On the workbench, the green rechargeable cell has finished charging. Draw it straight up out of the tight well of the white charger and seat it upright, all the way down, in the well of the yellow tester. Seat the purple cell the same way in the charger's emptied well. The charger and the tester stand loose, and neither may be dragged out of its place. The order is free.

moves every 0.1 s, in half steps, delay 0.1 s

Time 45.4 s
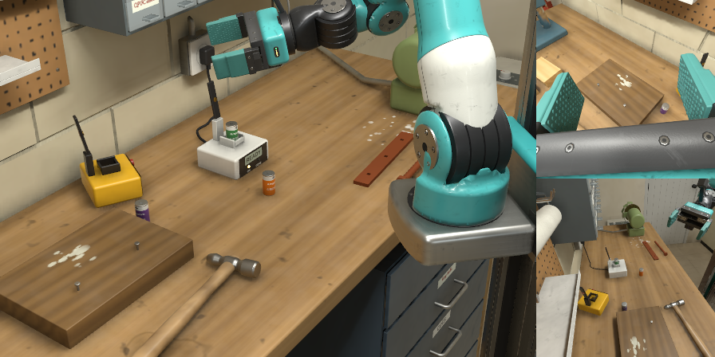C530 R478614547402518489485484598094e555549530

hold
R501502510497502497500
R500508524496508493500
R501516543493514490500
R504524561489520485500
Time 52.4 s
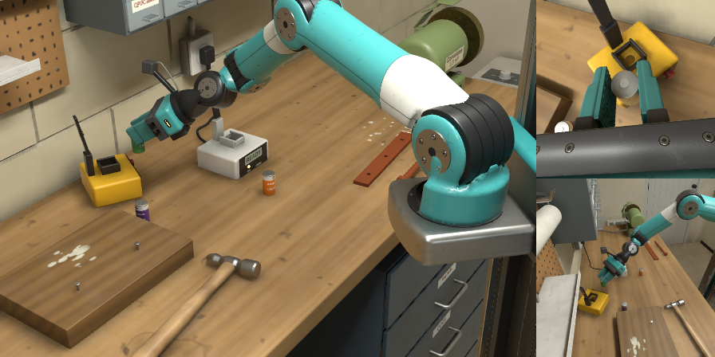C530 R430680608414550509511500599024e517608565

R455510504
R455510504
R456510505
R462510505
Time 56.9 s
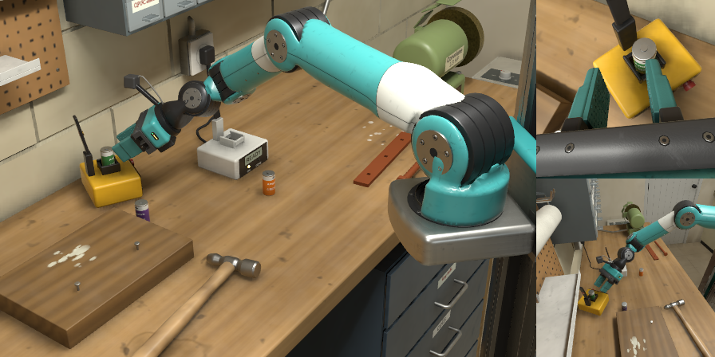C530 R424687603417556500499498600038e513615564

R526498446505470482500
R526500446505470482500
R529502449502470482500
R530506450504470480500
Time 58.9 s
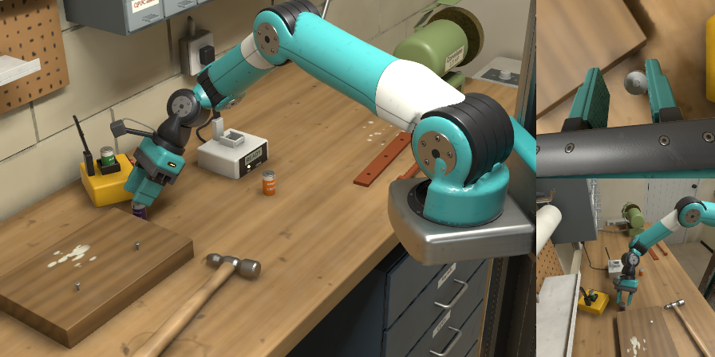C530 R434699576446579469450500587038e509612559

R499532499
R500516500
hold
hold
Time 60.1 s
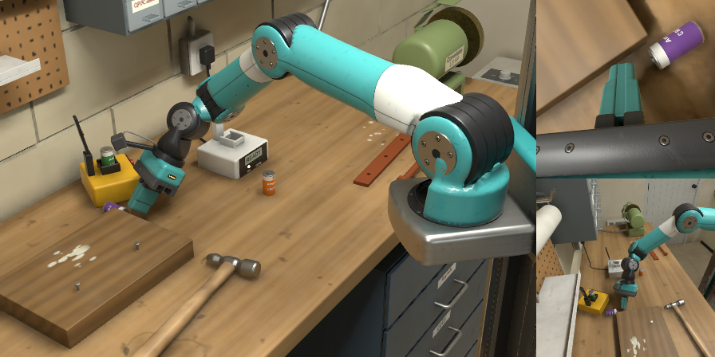C530 R434705576447579469450500586000e508617560

R493456501523464498500
R489476502531448499500
R489490502536438497500
R491496505538434497500
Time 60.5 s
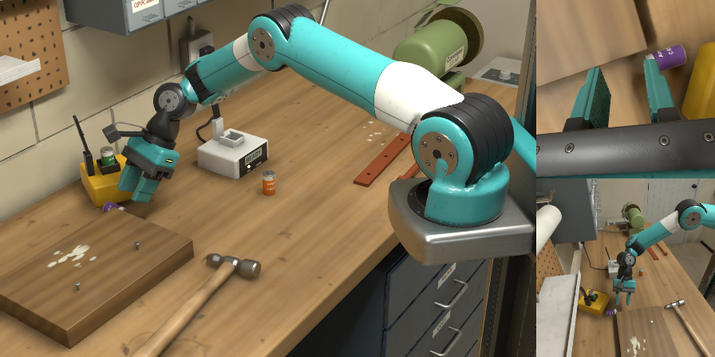C530 R433697576457585470425486565036e506613558

R490500504538434497500
R490502504538436497500
R487504504540434499500
R487502507540434499500
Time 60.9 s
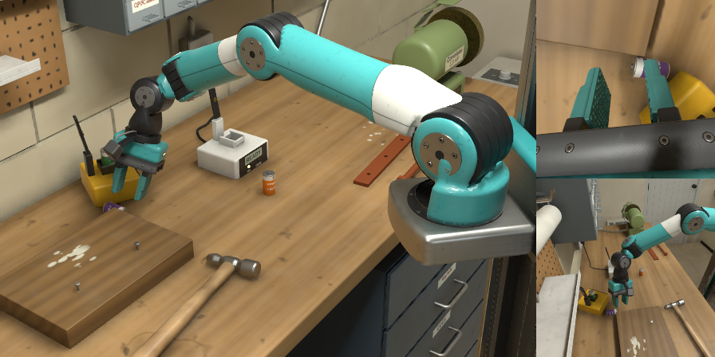C530 R431697577472593478405475517036e502615553

R487502507541434498500
R487504507541434498500
R490506507540434499500
R493508507538436497500
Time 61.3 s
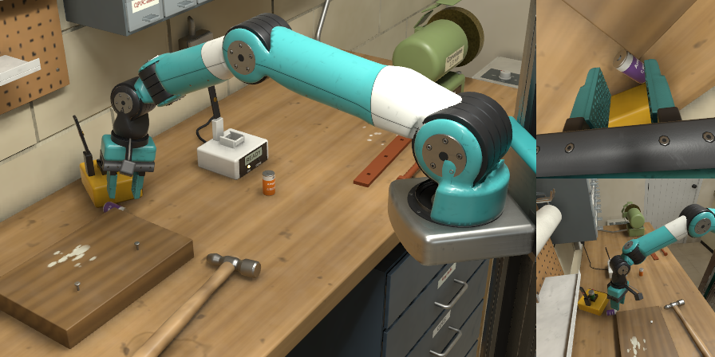C530 R428698579480598495410480462036e497613547

R495508507538438497500
R496510504534444499500
R498508504526458498500
R499504501517474498500
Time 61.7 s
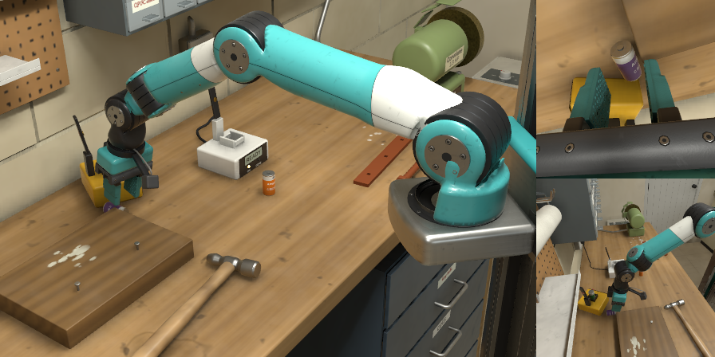C530 R427700580480597511434495425036e494610541

R501502501510486499500
hold
hold
R499500499
hold
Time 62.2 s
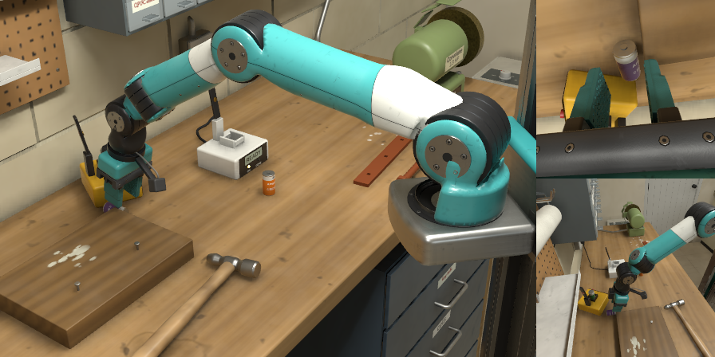C530 R427701580479597516442501419036e493609539

hold
R485500511
R471502521
R469510523
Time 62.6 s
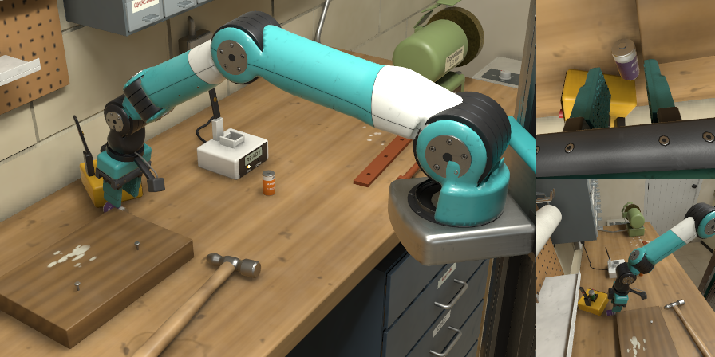C530 R425701581479597516441500419036e493611540

R474516519
R484522512
R493526504
R496528501
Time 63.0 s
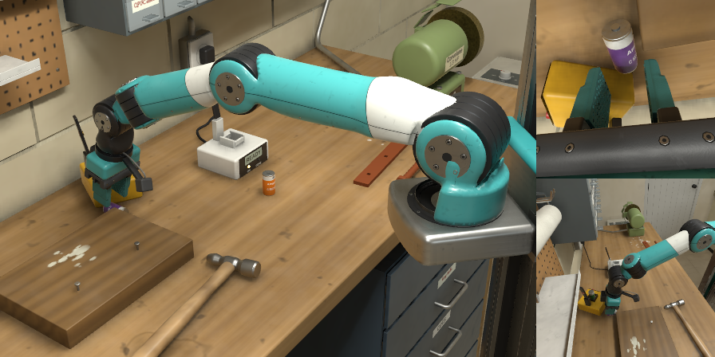C530 R420704585480597515441500419036e492624541

R499530501
R499528501
R499524501
R500516500
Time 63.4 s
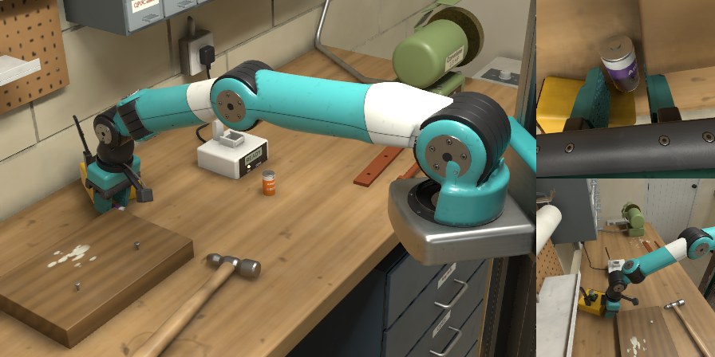C530 R420710586479597515441500419036e492632541

hold
hold
R500500500499500501464
hold
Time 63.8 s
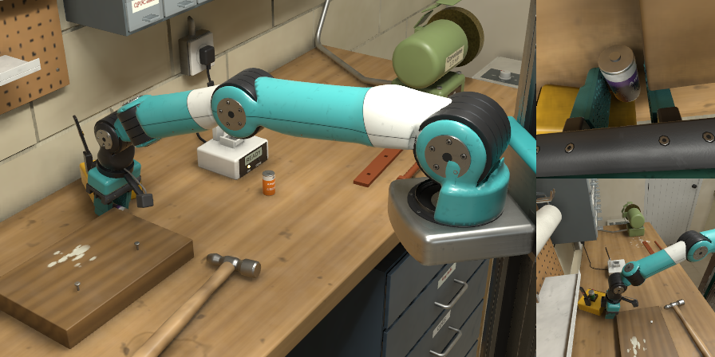C530 R420712586479597515441500419036e492634541

R500500500500500500500
hold
hold
hold
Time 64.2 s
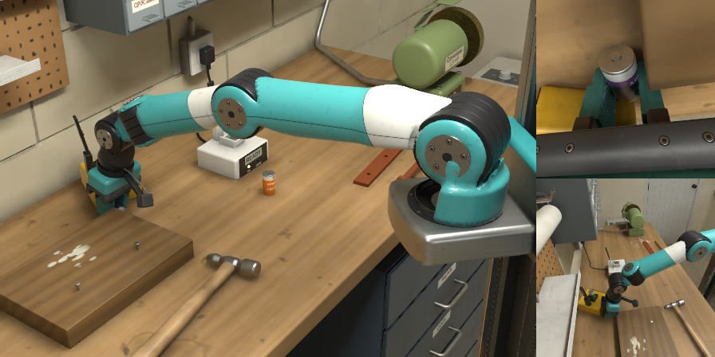C530 R419712585479597515441500419025e492634541

R501482501
R506468503
R521470505
R534488504
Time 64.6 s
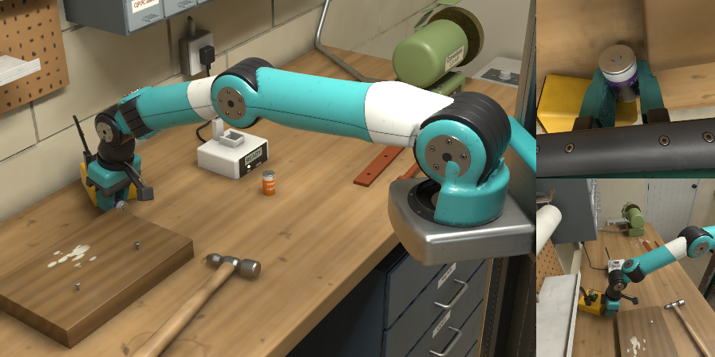C530 R420708586479597515442500419025e492630541

R532502506
R522516504
R514524501
R511522500
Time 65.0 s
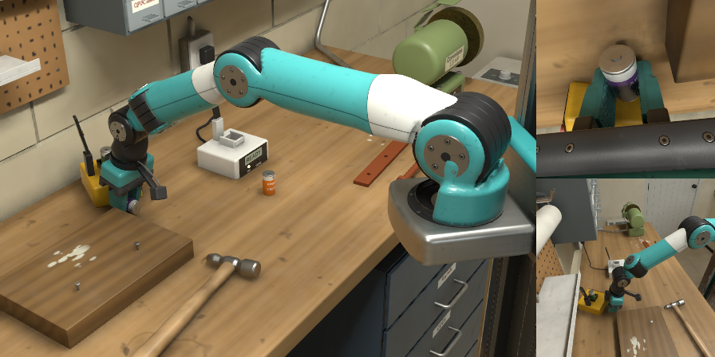C530 R426710587479597515441500419025e493621543

R506512500
hold
hold
R500500500500500500510
hold
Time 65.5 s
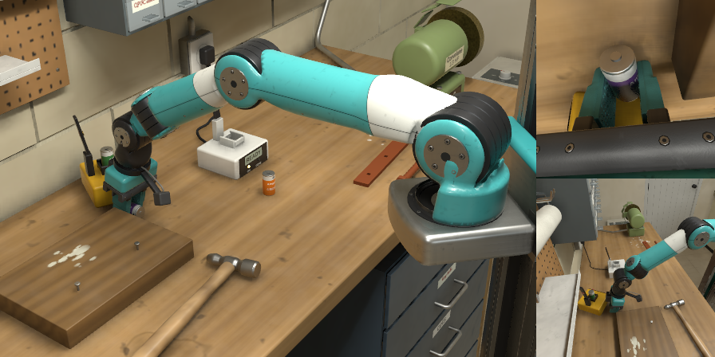C530 R427712587479597515441500419025e494622544

hold
hold
R501500499
R507498493503500503500
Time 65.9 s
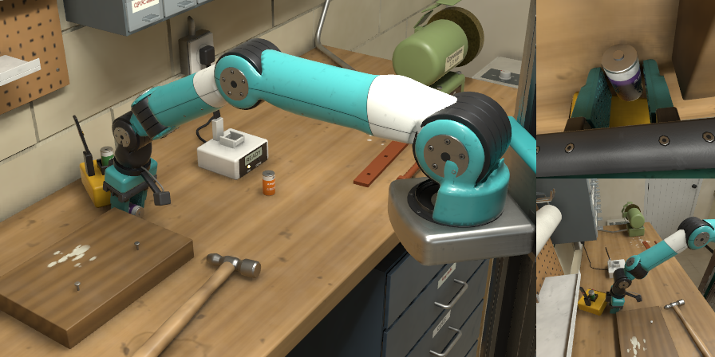C530 R427712587479597515441500419035e494622544

R516496488505500506500
R521496484504500507500
R520498487504500507500
R519498488504500504500
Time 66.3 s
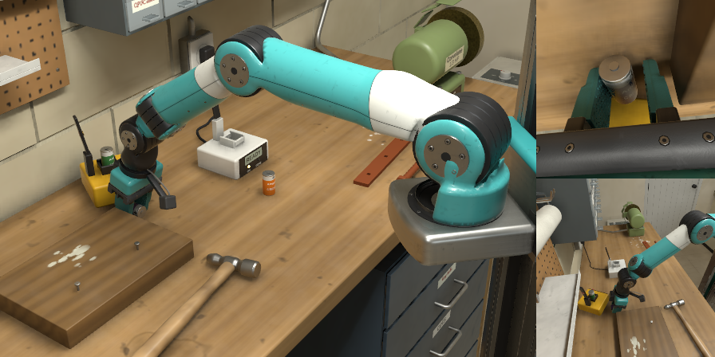C530 R430712585476595517442500419035e494616543

R516500488504500504500
hold
hold
R500498500
